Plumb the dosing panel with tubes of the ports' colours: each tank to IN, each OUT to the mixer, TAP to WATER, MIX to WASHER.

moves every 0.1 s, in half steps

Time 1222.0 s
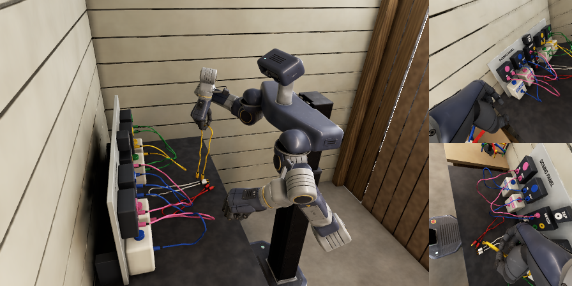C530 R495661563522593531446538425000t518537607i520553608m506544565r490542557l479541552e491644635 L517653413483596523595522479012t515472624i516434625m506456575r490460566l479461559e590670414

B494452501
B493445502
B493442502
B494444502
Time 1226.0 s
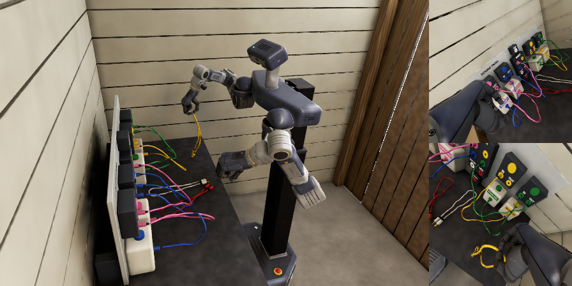C530 R473680637525596507407526473000t518537607i520553608m506544565r490542557l479541552e525648702 L513652455483596522595522480012t515472624i516434625m506456575r490460566l479461559e587670457

R464532560499536508500e532542510 Le500500500
R466536556501536510500
R467538554501536510500
R467538554501536510500
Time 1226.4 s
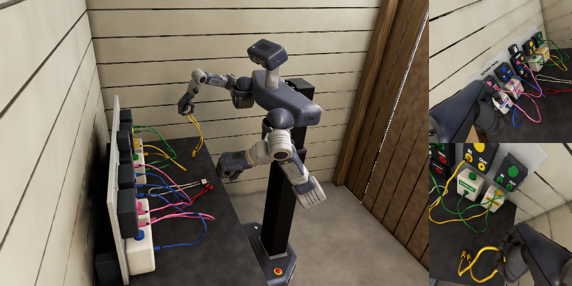C530 R466687647521598501402521496000t518537607i520553608m506544565r490542557l479541552e531656704 L513652455483596522595522480012t515472624i516434625m506456575r490460566l479461559e587670457

R469542553501536510500
R469546550501536510500
R471550549502536511500e518524500
R472554547503536510500e513520500
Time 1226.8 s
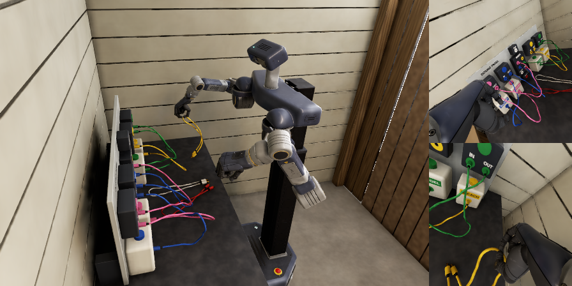C530 R458699660512599497404513526000t518537607i520553608m506544565r490542557l479541552e536662704 L513652455483596522595522480012t515472624i516434625m506456575r490460566l479461559e587670457

R474558546503536510500
R472558545505536509500
R474560543504536507500
R474564541504534507500
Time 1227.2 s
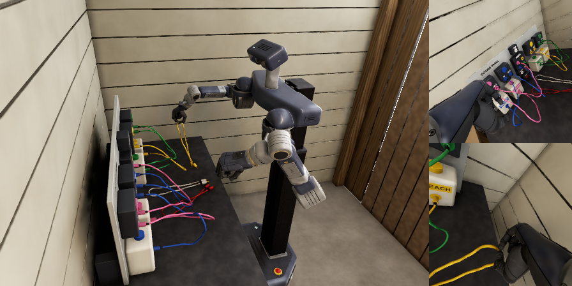C530 R451712669506600496415507551000t518537607i520553608m506544565r490542557l479541552e536669703 L513652455483596522595522480012t515472624i516434625m506456575r490460566l479461559e586670457

R477568538505532506500e485534489
R477570535505532506500e487532490
R479572534504530505500
R482574531504528505500
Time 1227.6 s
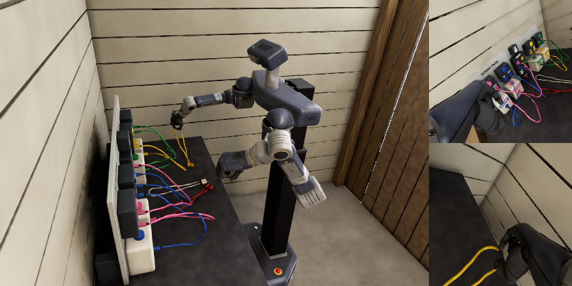C530 R446728677502600499429502570000t518537607i520553608m506544565r490542557l479541552e533677700 L513652455483596522595522480012t515472624i516434625m506456575r490460566l479461559e587670457

R485574529504526505500
R487572525503522503500e483534483
R489564518501516502500e485526486
R493556514500512500500e490524485
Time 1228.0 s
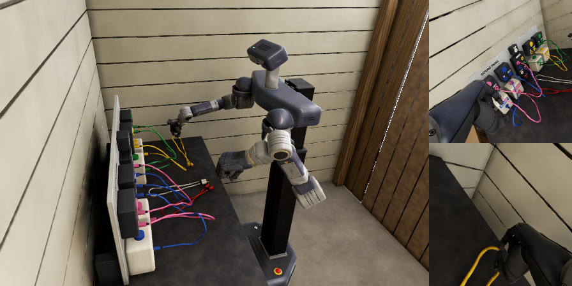C530 R443742682500600500439500580000t518537607i520553608m506544565r490542557l479541552e530685696 L513652455483596522595522480012t515472624i516434625m506456575r490460566l479461559e587670457

R495548510500508500500t500503498i500498498m500500502r500500502l500500501e491522487
R497540508500506500500t500501499i499502499m500500506l500500503e494518490
R498528507501504502500t500491500i498513500m500500506r500500505l500499503e496512493
R500518503501504502500t500494501i499505500r500499504l501498506
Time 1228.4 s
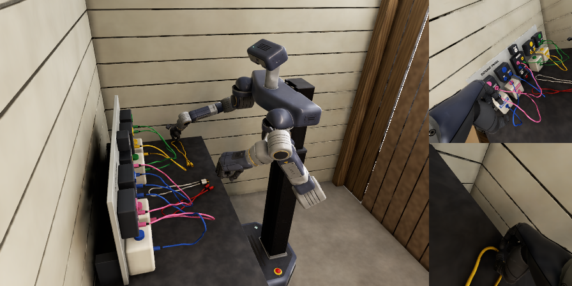C530 R442752683500600500444500583004t517533607i518560608m506544570r490542561l478540555e528689694 L513652455483596522595522480012t515472624i516434625m506456575r490460566l479461559e587670457

R501508502500502500500t500491500i499511500m500500502
Rt499487501i498514500m500500502r500500502
Rt498487499m500500502r500500502l500500501
Rt499491500m500499503r500500502
